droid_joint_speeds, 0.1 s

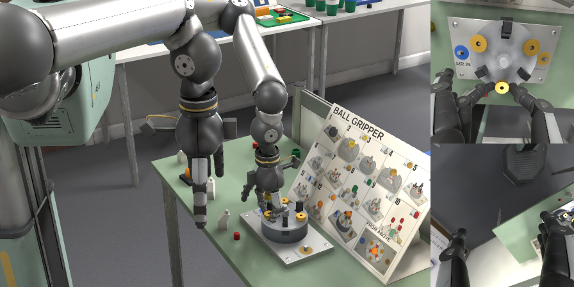R joints 151 62 -131 138 -81 29 69, 361 -303 395, 0 0 -100, 0 100 0, 126, tips 0 -75 145, 23 74 147, 0 74 147, -23 74 147. L joints 85 19 -115 96 -64 -8 -76, 482 82 86, 2 0 -100, 48 -88 1, 21, tips 0 19 145, 23 -88 140, 0 -19 146, -23 -88 140. Torso joints 810. Base. Camera 440 -1092 897, -6 88 -46, 100 5 -4

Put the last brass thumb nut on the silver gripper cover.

[0.00, 0.00, 0.00, 0.00, 0.00, 0.00, 0.00, 0.00, 0.000, 0.000, 0.000, 0.000, 0.000, 0.000, 0.000, 0.000, 0.000, 0.000, 0.000, 0.000, -0.03, -0.01, -0.01, -0.04, 0.03, -0.02, -0.02, 0.95, 0.000, 0.000, 0.000, 0.000, 0.000, 0.000, 0.000, 0.000, 0.000, 0.000, 0.000, 0.000, 0.000, 0.000, 0.000, 0.00]
